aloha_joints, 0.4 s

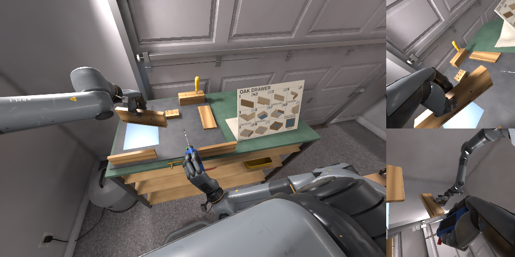R joints 7 61 -78 115 -110 -78 89, 364 -108 155, 99 -11 -4, 11 63 77, 37, tips 17 20 123, 26 71 125, 6 76 124, -14 68 122. L joints 99 66 -99 116 71 -40 52, 597 51 262, 1 -3 -100, -84 54 -3, 11, tips 16 -34 123, 25 -62 124, 6 -61 124, -14 -60 121. Torso joints 723. Base. Camera 125 -27 635, 62 -22 -75, -33 -94 0
[1.728, 1.151, -1.723, 2.029, 1.235, -0.693, 0.907, 0.12, 0.016, -0.034, 0.123, 0.025, -0.062, 0.124, 0.006, -0.061, 0.124, -0.014, -0.060, 0.121, 0.127, 1.057, -1.360, 2.013, -1.911, -1.368, 1.561, 0.38, 0.017, 0.020, 0.123, 0.026, 0.071, 0.125, 0.006, 0.076, 0.124, -0.014, 0.068, 0.122, 0.723, 0.000, 0.000, 0.000]

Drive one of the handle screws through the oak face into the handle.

[1.473, 1.191, -1.663, 2.130, 0.889, -0.415, 1.053, 0.00, 0.022, -0.075, 0.100, 0.023, -0.036, 0.111, 0.006, -0.048, 0.118, -0.015, -0.055, 0.119, 0.053, 0.903, -1.494, 1.748, -2.210, -1.519, 1.480, 0.23, 0.023, 0.064, 0.106, 0.024, 0.041, 0.114, 0.006, 0.056, 0.116, -0.015, 0.068, 0.122, 0.723, 0.000, 0.000, 0.000]
